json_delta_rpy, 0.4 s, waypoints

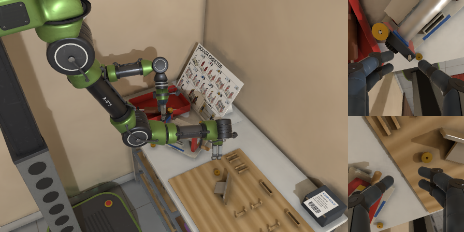R 570 -302 107, 1 2 -100, -50 -87 -2, 39, tips 0 -29 146, 12 27 147, -12 28 147. L 474 -18 173, 0 2 -100, -43 -90 -2, 39, tips 0 28 145, 12 -27 147, -12 -28 146. Base. Camera -94 -996 1223, 39 61 -69, 84 -55 0

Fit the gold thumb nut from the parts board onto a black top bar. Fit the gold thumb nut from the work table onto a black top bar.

{"right": {"position": {"x": -13.6, "y": -47.3, "z": -53.4}, "rotation": {"roll": -0.9, "pitch": 0.7, "yaw": 0.9}, "thumb": {"thumb_x": 0.0, "thumb_y": -0.6, "thumb_z": -0.1}, "index": {"index_x": 0.0, "index_y": 0.4, "index_z": 0.0}, "middle": {"middle_x": 0.0, "middle_y": 0.5, "middle_z": 0.0}}, "left": {"position": {"x": -31.6, "y": 1.1, "z": -36.2}, "rotation": {"roll": 0.0, "pitch": -0.2, "yaw": 20.9}, "thumb": {"thumb_x": 0.0, "thumb_y": 0.3, "thumb_z": 0.1}, "index": {"index_x": 0.0, "index_y": 0.2, "index_z": 0.0}, "middle": {"middle_x": 0.0, "middle_y": 0.0, "middle_z": -0.1}}}
